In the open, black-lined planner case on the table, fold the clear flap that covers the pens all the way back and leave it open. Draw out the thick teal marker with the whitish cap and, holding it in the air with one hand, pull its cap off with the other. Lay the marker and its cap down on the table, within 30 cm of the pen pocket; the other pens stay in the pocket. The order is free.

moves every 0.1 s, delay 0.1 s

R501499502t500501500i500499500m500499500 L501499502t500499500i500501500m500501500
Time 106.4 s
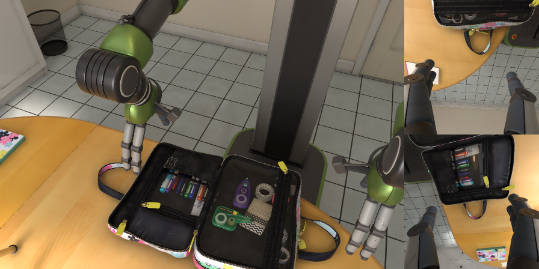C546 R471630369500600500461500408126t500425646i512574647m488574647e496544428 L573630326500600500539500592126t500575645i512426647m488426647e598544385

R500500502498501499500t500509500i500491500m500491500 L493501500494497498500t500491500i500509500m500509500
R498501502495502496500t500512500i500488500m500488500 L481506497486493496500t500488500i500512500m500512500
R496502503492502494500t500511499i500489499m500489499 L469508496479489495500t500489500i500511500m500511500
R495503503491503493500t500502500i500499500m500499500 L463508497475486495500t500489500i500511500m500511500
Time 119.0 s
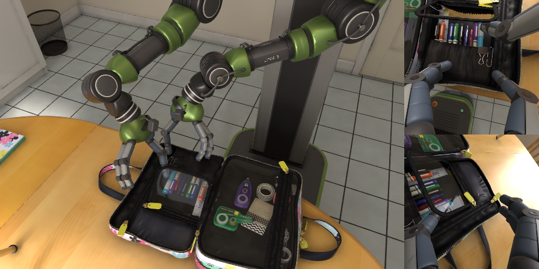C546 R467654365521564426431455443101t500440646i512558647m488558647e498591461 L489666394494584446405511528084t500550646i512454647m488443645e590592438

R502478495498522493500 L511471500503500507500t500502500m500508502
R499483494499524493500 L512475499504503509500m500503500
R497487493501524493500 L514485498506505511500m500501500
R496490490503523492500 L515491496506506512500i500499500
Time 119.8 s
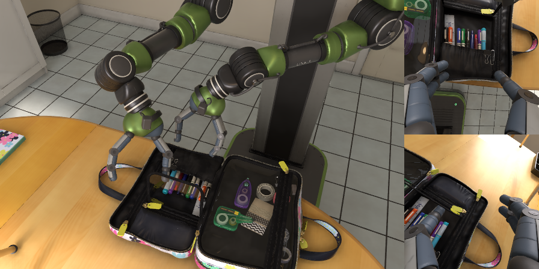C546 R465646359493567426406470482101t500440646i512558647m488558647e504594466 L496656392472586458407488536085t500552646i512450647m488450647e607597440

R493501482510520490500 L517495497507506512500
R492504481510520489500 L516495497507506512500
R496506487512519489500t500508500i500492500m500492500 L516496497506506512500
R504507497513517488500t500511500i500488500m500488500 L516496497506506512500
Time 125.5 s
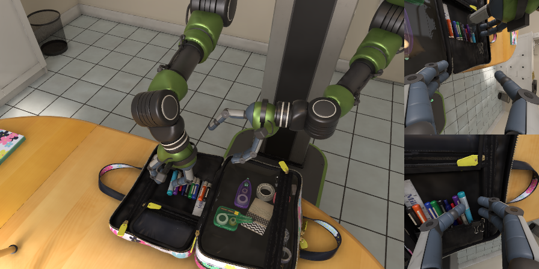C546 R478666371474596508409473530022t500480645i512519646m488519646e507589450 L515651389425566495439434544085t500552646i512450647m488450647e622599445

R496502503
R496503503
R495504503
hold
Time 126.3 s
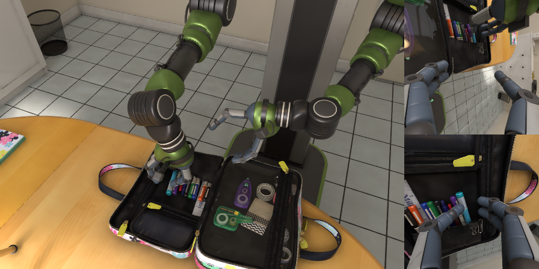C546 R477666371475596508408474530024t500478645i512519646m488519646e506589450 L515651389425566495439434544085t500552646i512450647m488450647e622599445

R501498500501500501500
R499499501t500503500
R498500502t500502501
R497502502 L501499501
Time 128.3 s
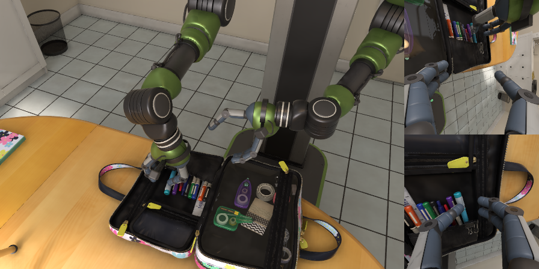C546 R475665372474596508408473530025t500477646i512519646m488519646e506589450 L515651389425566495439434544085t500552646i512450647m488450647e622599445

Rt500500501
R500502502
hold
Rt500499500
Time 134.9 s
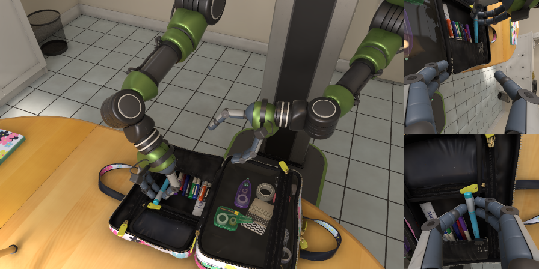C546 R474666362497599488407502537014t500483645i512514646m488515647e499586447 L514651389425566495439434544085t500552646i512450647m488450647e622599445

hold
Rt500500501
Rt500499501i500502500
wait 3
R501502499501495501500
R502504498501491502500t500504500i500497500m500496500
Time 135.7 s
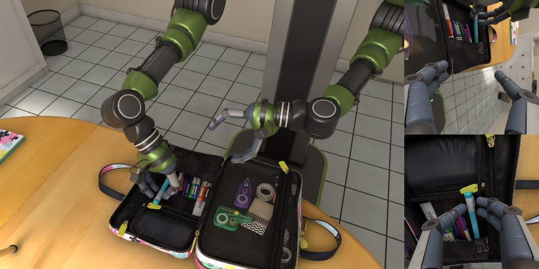C546 R474667361497599488407502537018t500482646i512517646m488517647e499586447 L514651389425566495439434544085t500552646i512450647m488450647e622599445

R502504498501491501500t500505500i500496500m500495500
Rt500505500i500496500m500495500
Rt500501500i500496500m500495500
Rt500505498i500497499m500496499
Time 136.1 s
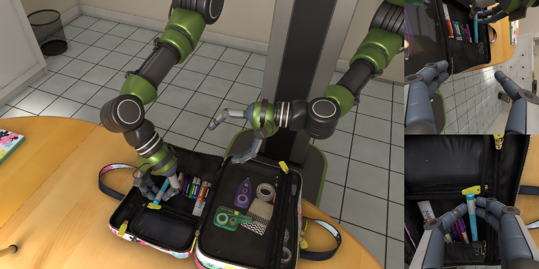C546 R474668361497599488404501529012t500486646i512515647m488514647e498584444 L514651389425566495439434544085t500552646i512450647m488450647e622599445

Rt500514493i500490496m500490495
Rt500522489i500484493m500484492
Rt500523488i500482492m500482491
hold
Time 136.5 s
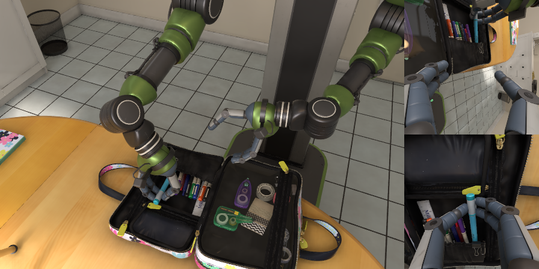C546 R474668361497599489404501529008t500488644i512514646m488512646e497583444 L514651389425566495439434544085t500552646i512450647m488450647e622599445

Rt500521489
Ri500482492
hold
hold
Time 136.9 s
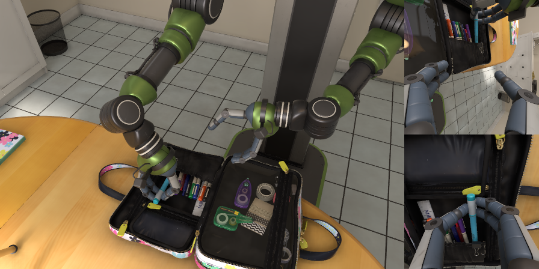C546 R474668361497599489404501529007t500489644i512514646m488512646e497583444 L514651389425566495439434544085t500552646i512450647m488450647e622599445

hold
hold
R500498501
Rt500519491m500482492
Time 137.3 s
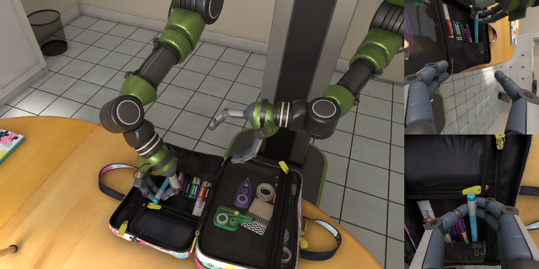C546 R474668361497599489404501528006t500490643i512512646m488512646e497583444 L514651389425566495439434544085t500552646i512450647m488450647e622599445

hold
hold
hold
hold
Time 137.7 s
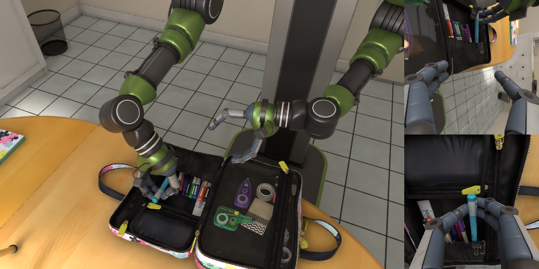C546 R474668361497599489404501528005t500490643i512512646m488512646e497583444 L514651389425566495439434544085t500552646i512450647m488450647e622599445

hold
hold
hold
hold
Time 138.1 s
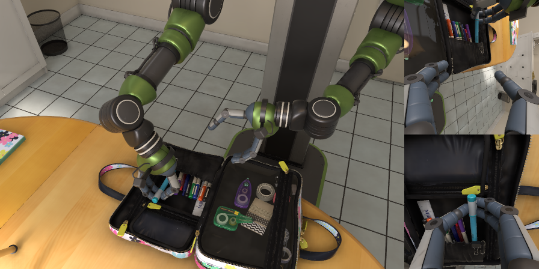C546 R474668361497599489404501529005t500490644i512512646m488512646e497583444 L514651389425566495439434544085t500552646i512450647m488450647e622599445

hold
hold
hold
hold
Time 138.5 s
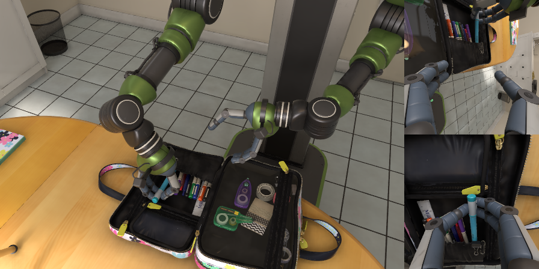C546 R474668361497599489404501529005t500490644i512512646m488512646e497583444 L514651389425566495439434544085t500552646i512450647m488450647e622599445

hold
hold
Rt500518491i500483491
hold
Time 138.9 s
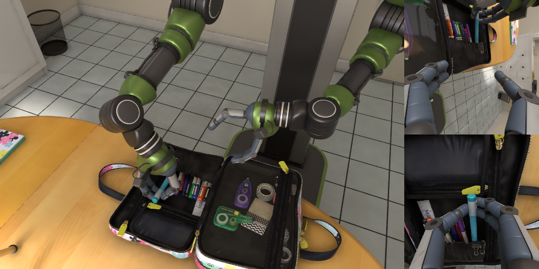C546 R474668361497599489404501528005t500490644i512512646m488512646e497583444 L514651389425566495439434544085t500552646i512450647m488450647e622599445

hold
hold
Rt500512494i500492498m500490496
Rt500510495i500494498m500492496
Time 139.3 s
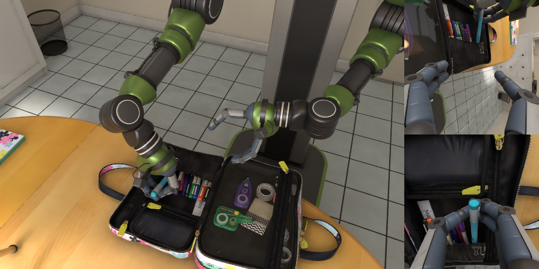C546 R474668361497599489404501529000t500499640i512504642m488503643e497583444 L514651389425566495439434544085t500552646i512450647m488450647e622599445

Rt500502500i500499501m500498500
R501498501t500490504i500508503m500508502
Rt500485505i500511504m500512503
R501497501t500485504i500512503m500512503
hold
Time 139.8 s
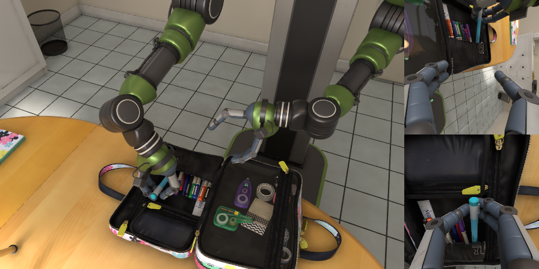C546 R474668361497599489404501529007t500488644i512512646m488512646e497584444 L514651389425566495439434544085t500552646i512450647m488450647e622599445

hold
hold
Rm500501500
hold
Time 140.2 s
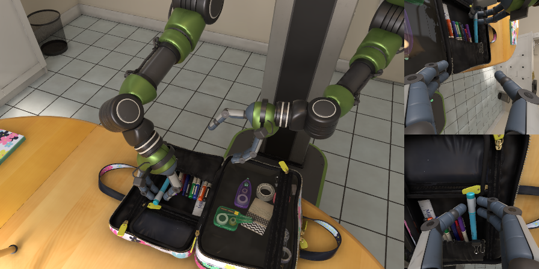C546 R474667361497599489404501529019t500482645i512518647m488517647e498584444 L514651389425566495439434544085t500552646i512450647m488450647e622599445

hold
R501498500t500502499i500498499m500498499
Rt500505499i500496499m500495499
R500498500t500504500i500495500m500495500
Rt500503501
Rt500498500i500501500m500496500
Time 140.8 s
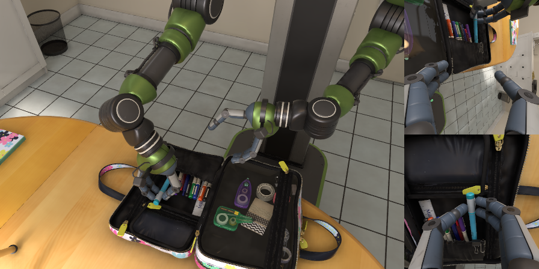C546 R474667361497599489404501529012t500485645i512515647m488513646e498584444 L514651389425566495439434544085t500552646i512450647m488450647e622599445

Rt500498500m500495500
Rt500503499i500498499m500499499
Rt500509497i500493498m500496498
Rt500514495i500489497m500492496
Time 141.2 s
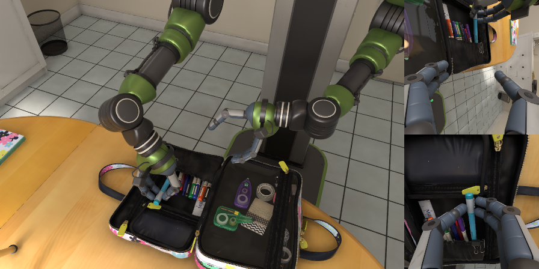C546 R474667361497599489404501529012t500485645i512514646m488512647e497584444 L514651389425566495439434544085t500552646i512450647m488450647e622599445

Rt500514495i500489497m500490496
hold
R501499501t500512495i500489496m500490496
hold
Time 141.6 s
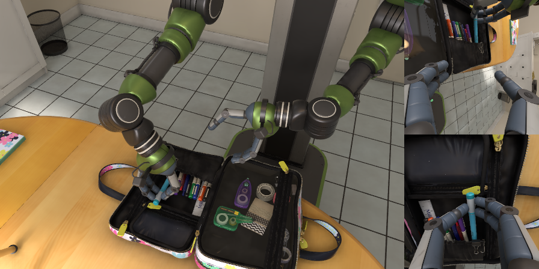C546 R474667361497599488404501529008t500487645i512513647m488512646e498584444 L514651389425566495439434544085t500552646i512450647m488450647e622599445

hold
hold
hold
hold
hold
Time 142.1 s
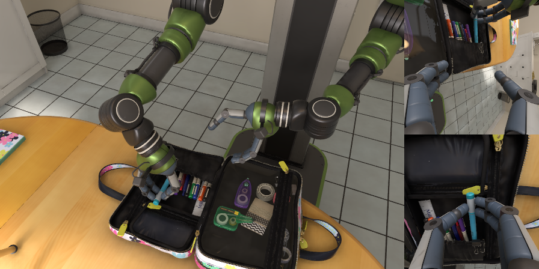C546 R474667361497599488404501529008t500487645i512513647m488512646e498584444 L514651389425566495439434544085t500552646i512450647m488450647e622599445

hold
hold
hold
hold
hold
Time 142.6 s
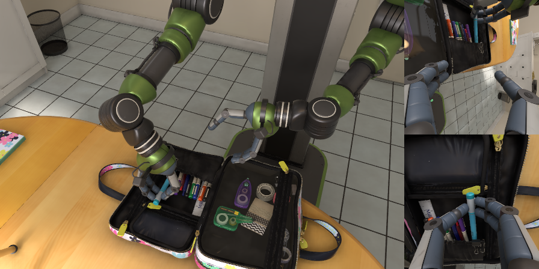C546 R474667361497599488404501529008t500487645i512513647m488512646e498584444 L514651389425566495439434544085t500552646i512450647m488450647e622599445

hold
Rt500511496i500488495
hold
hold
hold
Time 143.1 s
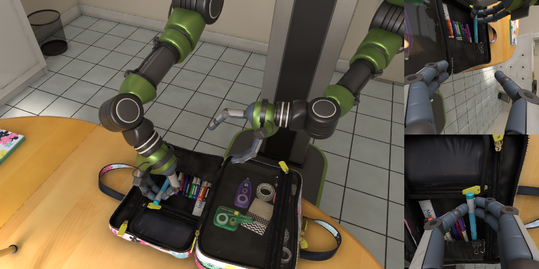C546 R474667361497599488404501529008t500487645i512513646m488511646e498584444 L514651389425566495439434544085t500552646i512450647m488450647e622599445

R499494496495500502500 L500499500t500492500i500508500m500508500
R497489492491500503500 L497498500t500488500i500512500m500512500
R495484485487500504500 L488495499500501502500t500488500i500512500m500512500
R494482481485500504500 L479492498500503504500t500488500i500512500m500512500
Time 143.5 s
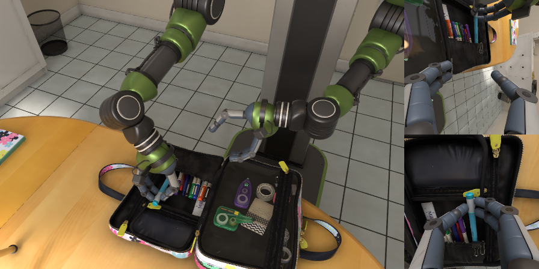C546 R473664358495598481404501529008t500487645i512513646m488511646e499585447 L513651389425566495440434544065t500541646i512460647m488460647e622599444

R494478480484500505500 L471490496501503505500t500488500i500512500m500512500
R494473483484500504500 L468489495501504505500t500488500i500512500m500512500
R495468495487499500500 L467489495501504505500t500488500i500512500m500512500
R496466510491498495500 L468489495501504506500t500496499i500503499m500503499
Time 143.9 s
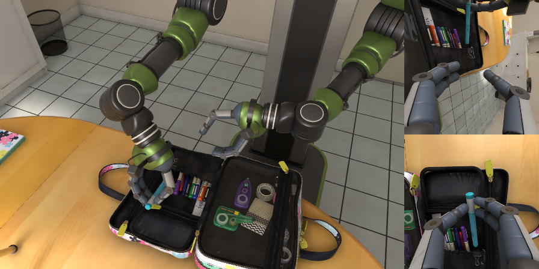C546 R471656352491593464404502528008t500487645i512513646m488511646e500588451 L503648387421561499445430546036t500527646i512474647m488474647e615598438

R496468525493496490500 L468489496501503506500t500488497i500509498m500509498
R495472535495494485500 L468490496501503506500t500497499i500502499m500502499
R495476541496493483500 L468494497501503504500t500490497i500508498m500508498
R494478540496494483500 L469499498500502503500t500502501i500500501m500500501
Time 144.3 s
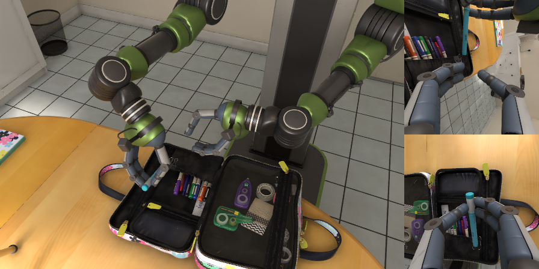C546 R470647360504591458404515523008t500487645i512513646m488511646e500590457 L493645386418557503451426547024t500520644i512479645m488479646e609596432

R497485529497495487500 L471506499500502502500t500497500i500502500m500502500
L475509501t500505502i500498501m500498501
R501496505500499497500 L484508501i500499501m500499501
hold
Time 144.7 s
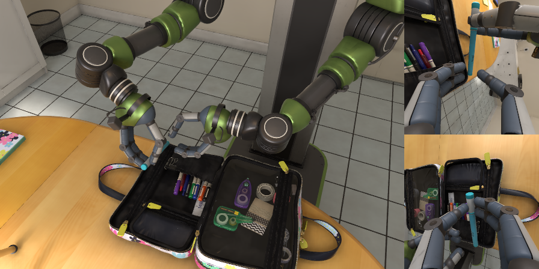C546 R469643368519588456406529518008t500487645i512513646m488511646e498591461 L483647385416555505454425548024t500521645i512480646m488480646e598593425

hold
hold
hold
hold
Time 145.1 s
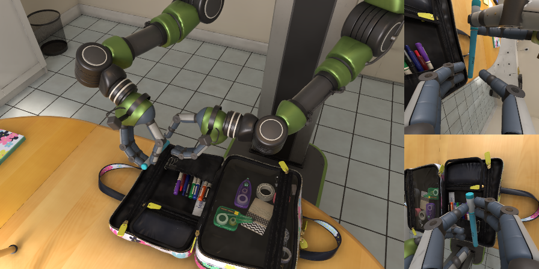C546 R469643368519588457406529518008t500487645i512513646m488511646e498591461 L482647386416555505454425548026t500522645i512479647m488479647e597592424

L495503500500499500500t500499500i500502500m500502500
L489507500500498501500t500494498i500506498m500506498
R501499501 L485510501500498501500t500498499i500502499m500502499
L485510501500498501500t500493498i500505498m500505498
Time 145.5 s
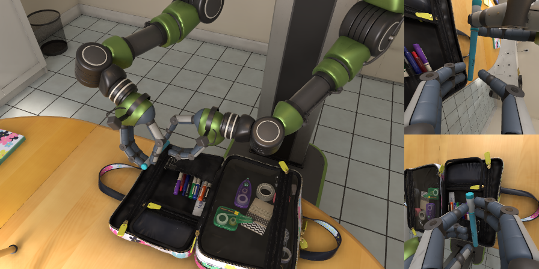C546 R469643368519588457406529518008t500487645i512513646m488511646e498591461 L480649385416554503453425547020t500519644i512482646m488482646e596591423

L490507501t500500501i500500501m500500501
L495503501t500496500i500503500m500503500
Lt500504501i500497501m500497501
Lt500499501i500502501m500502501
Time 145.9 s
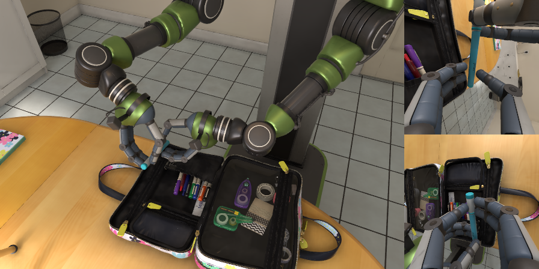C546 R468643369519588457406529518008t500487645i512513646m488511646e498591461 L476651385416554502453425546015t500516644i512484646m488484646e590589421

Lt500498501i500503501m500503501
hold
Lt500496500i500505500m500505500
Lt500496500i500505500m500505500
Lt500501500i500501500m500506500
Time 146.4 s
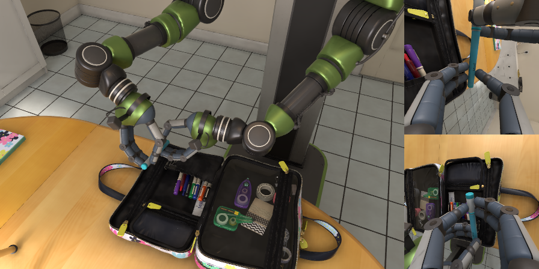C546 R469643369519588457406529518008t500487645i512513646m488511646e498591461 L476651385416554502453425546010t500515645i512487647m488487647e590589421

Lt500492496i500507497m500506497
Lt500482492i500513494m500512494
Lt500475487i500518491m500517491
Lt500477488
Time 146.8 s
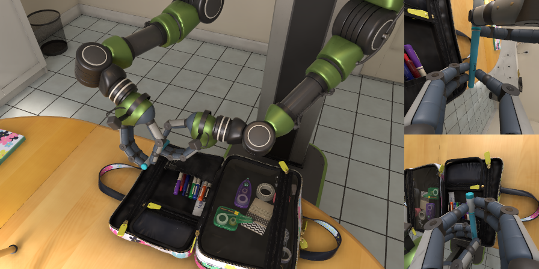C546 R469643369519588457406529518008t500487645i512513646m488511646e498591461 L476651385416554502453425546007t500513645i512489646m488489646e590589421

Ri500488494m500491496 Li500518491
Lm500518491
Lt500479489
hold
Ri500493497m500490496
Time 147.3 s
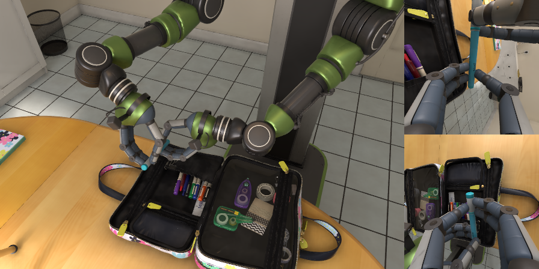C546 R469643369519588457406529518006t500487645i512510644m488511646e498591461 L476651385416554502453425546006t500512644i512489646m488490646e590589421

hold
hold
L502498500
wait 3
R501499500t500514494i500491497m500488495 L502499502
R501498499t500520490i500486495m500483493 L502500503
R500498498t500521489i500486494m500483492 L503501505
R500497497i500485493m500482492 L504502507
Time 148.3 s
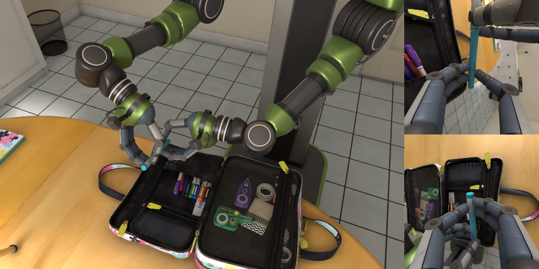C546 R469643368519588457406529518005t500488645i512509645m488511646e498591461 L476651386416554502453425546006t500513644i512489646m488490646e591589421

L504503510
R499496496 L505504512m500516493
R499496495 L506505514
R500498497 L505502512
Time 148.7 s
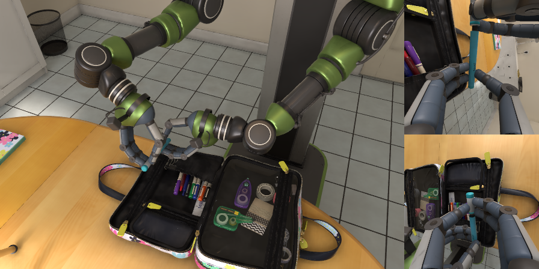C546 R468642367519588457406529518004t500489644i512509645m488511646e497591460 L477652388416554502453425546006t500513644i512489646m488490646e592590423

L506504514
R501499499 L507505517
R501499499t500519491m500481491 L507506519
R501498499 L507506519
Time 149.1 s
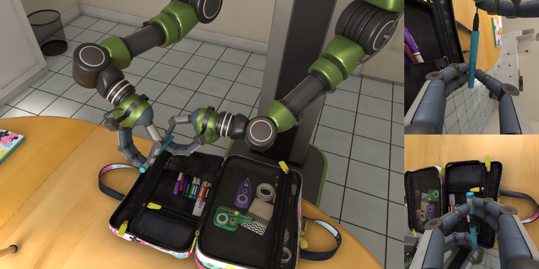C546 R468642367519588457406529518004t500489644i512510645m488511647e497590460 L479654392416554502453425546006t500512644i512489646m488489646e594592425

L505504514
hold
hold
hold
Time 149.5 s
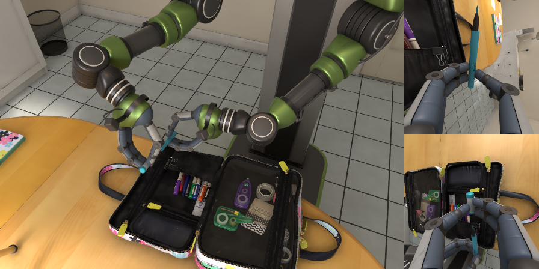C546 R468642366519588457406529518004t500489644i512510645m488511647e497590460 L480655397416554502453425546006t500512644i512489646m488489646e597593428

L502499501
hold
hold
R492505508507501503500t500518491m500480490
R484512516515502506500
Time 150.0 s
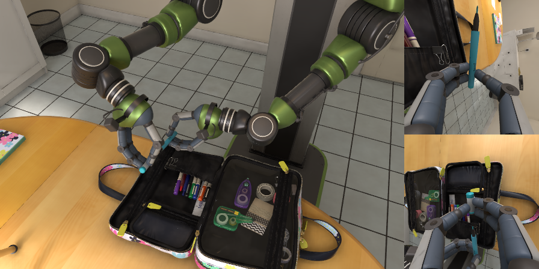C546 R468642366519588457406529518004t500489644i512510645m488511647e497590459 L480655397416554502453425546006t500512644i512489646m488489646e597593428

R477516522520503508500t500517491i500487495m500485493
R475518523522503509500t500512494i500491497m500491496
R475519523522503509500t500493505i500506504m500505504
R482513516516502507500t500494506i500503504m500502504
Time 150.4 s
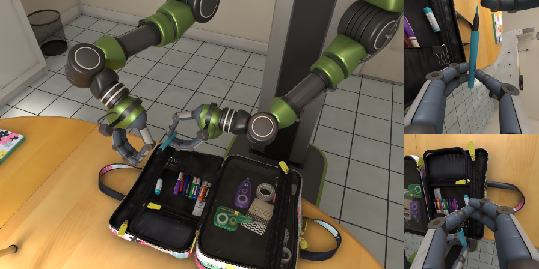C546 R461647372511596473405518525000t500498640i512503643m488502643e494589457 L480655397416554502453425546006t500512644i512489646m488489646e597593428

Rt500497504i500501503
Rt500501502
Rt500508496i500494497m500493497
R501499501501500500500t500517491i500486494m500485493 L501499501
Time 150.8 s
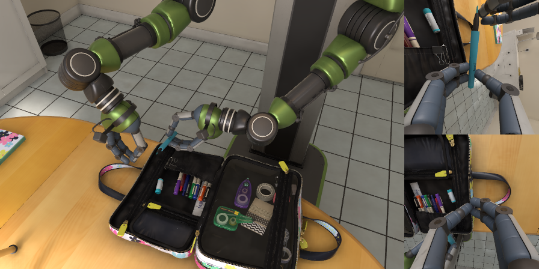C546 R456651377505599487405508529000t500494646i512505647m488505647e492587455 L480655397416554502453425546006t500512644i512489646m488489646e597593428

Rt500521487i500483491m500482490
Rt500514493i500489495m500488494
Rt500507497i500495498m500494497
R502499500500497500500t500503498i500498499m500497498 L508495499
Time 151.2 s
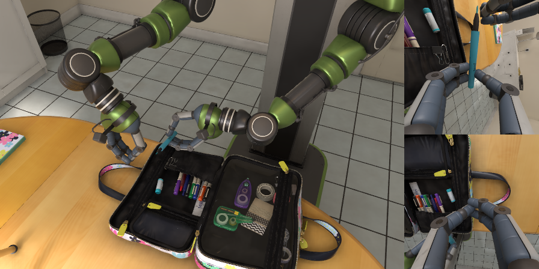C546 R456651377505599488405508529000t500498643i512502645m488501645e492587454 L480655397416554502453425546006t500512644i512489646m488489646e597593428

R506501499500486501500t500493500i500508500m500507500 L528483495
R510503497500475503500t500478501i500519501m500519501 L549471491
R513505496499467505500t500474502i500524501m500524501 L565461488
R514505496497463507500t500477501i500523501m500522501 L572456487
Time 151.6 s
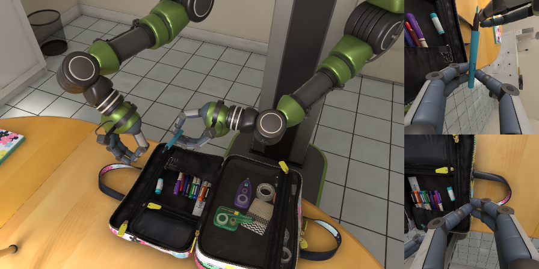C546 R457651376505599488402507516003t500489644i512509645m488508646e491586452 L487651396416554502453425546006t500512644i512489646m488489646e605596432

R514505497494463509500m500515500 L573455487
R514505497490464511500t500495500 L568459488
R513506497489464513500 L548471492
R513506497489464514500i500501500m500501500 L526484496
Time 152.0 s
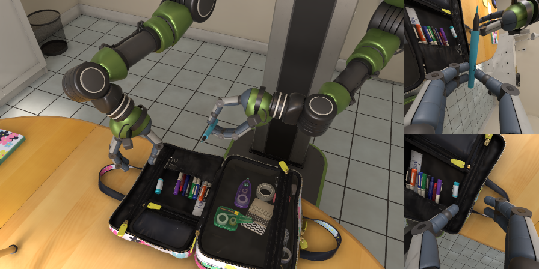C546 R461653375501599484403497475047t500467645i512531647m488531647e493585449 L510637391416554502453425546006t500512644i512489646m488489646e622599444

R513506497491464515500i500499500
R514506496493463515500i500499500
R514506496497463515500
R515506495501462514500
